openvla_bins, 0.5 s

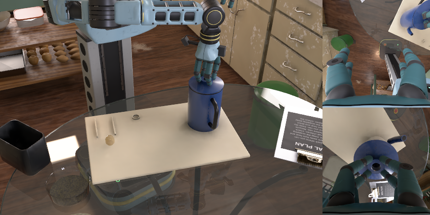R 146 -97 1220, 0 80 60, 45 -54 71, 13, tips 19 -15 130, 19 15 131, -19 18 131, -19 -19 131. L 274 -373 1285, 0 80 60, -82 35 -45, 112, tips 19 66 131, 19 -66 131, -19 -66 131, -19 66 131. Camera 1614, 0 -80 -60

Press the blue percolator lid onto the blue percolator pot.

128 132 131 128 128 128 1 128 128 128 128 128 128 128 128 128 128 128 128 128 128 128 128 128 128 255 128 128 128 128 128 128 128 128 128 128 128 128
